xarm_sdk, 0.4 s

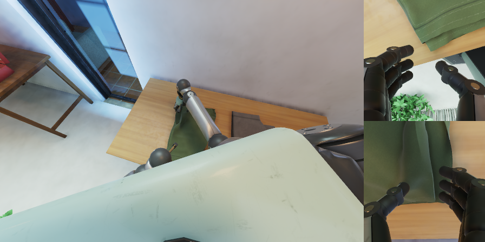R 564 -177 69, 0 -1 -100, 53 85 -1, 45, tips 0 -32 145, 23 30 147, 0 31 147, -23 30 147. L 255 34 124, 17 4 -99, -87 -47 -17, 34, tips 0 27 145, 23 -25 147, 0 -25 146, -23 -25 146. Base. Head -18 62. Camera 115 -20 795, 44 -14 -88, -31 -95 0
right.set_servo_cartesian([564.2, -176.9, 68.7, -179.5, 0.6, 147.7])
right.set_gripper_position(306)
right.move_thumb(0.0, -32.4, 144.7)
right.move_index(23.0, 30.3, 146.5)
right.move_middle(0.0, 30.6, 146.9)
right.move_ring(-23.0, 30.1, 146.6)
left.set_servo_cartesian([254.6, 34.5, 123.9, -170.5, -2.7, -62.0])
left.set_gripper_position(228)
left.move_thumb(0.0, 26.7, 145.4)
left.move_index(23.0, -24.6, 146.8)
left.move_middle(0.0, -24.8, 146.5)
left.move_ring(-23.0, -25.0, 146.5)
base.move(0.0, 0.0, 0.0)
head.move(-17.9, 62.0)

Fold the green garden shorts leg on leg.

right.set_servo_cartesian([560.5, -177.6, 43.4, -179.5, 0.5, 147.8])
right.set_gripper_position(328)
right.move_thumb(0.0, -34.0, 144.7)
right.move_index(23.0, 32.1, 146.5)
right.move_middle(0.0, 32.0, 146.9)
right.move_ring(-23.0, 31.9, 146.6)
left.set_servo_cartesian([254.8, 34.6, 123.8, -170.5, -2.7, -62.0])
left.set_gripper_position(229)
left.move_thumb(0.0, 26.6, 145.4)
left.move_index(23.0, -24.7, 146.5)
left.move_middle(0.0, -25.1, 147.0)
left.move_ring(-23.0, -25.5, 146.7)
base.move(0.0, -0.1, 0.0)
